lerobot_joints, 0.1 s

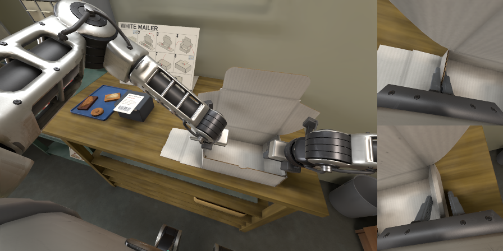R joints 97 48 -123 124 -131 59 91, 425 -175 37, 43 4 -90, 2 -100 -3, 39. L joints 98 14 -126 110 -125 63 113, 441 45 24, 47 2 -88, 4 -100 0, 2. Torso joints 386. Base. Head 17 48. Camera 114 23 458, 64 19 -74, 29 -96 0
{"right_j1.pos": 96.7, "right_j2.pos": 47.6, "right_j3.pos": -123.3, "right_j4.pos": 123.8, "right_j5.pos": -131.5, "right_j6.pos": 59.2, "right_j7.pos": 90.9, "right_grip.pos": 35, "left_j1.pos": 98.3, "left_j2.pos": 14.2, "left_j3.pos": -125.6, "left_j4.pos": 109.5, "left_j5.pos": -124.9, "left_j6.pos": 62.8, "left_j7.pos": 112.6, "left_grip.pos": 2, "t1.pos": 386.0, "forward.pos": 0.0, "left.pos": 0.0, "turn_left.pos": 0.0, "pan.pos": 16.9, "tilt.pos": 48.0}

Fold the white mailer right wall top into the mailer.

{"right_j1.pos": 96.5, "right_j2.pos": 47.7, "right_j3.pos": -123.9, "right_j4.pos": 123.1, "right_j5.pos": -132.0, "right_j6.pos": 60.5, "right_j7.pos": 90.3, "right_grip.pos": 0, "left_j1.pos": 96.9, "left_j2.pos": 13.6, "left_j3.pos": -126.8, "left_j4.pos": 109.3, "left_j5.pos": -128.3, "left_j6.pos": 62.9, "left_j7.pos": 114.8, "left_grip.pos": 0, "t1.pos": 385.2, "forward.pos": 0.0, "left.pos": 0.0, "turn_left.pos": 0.0, "pan.pos": 16.9, "tilt.pos": 48.0}
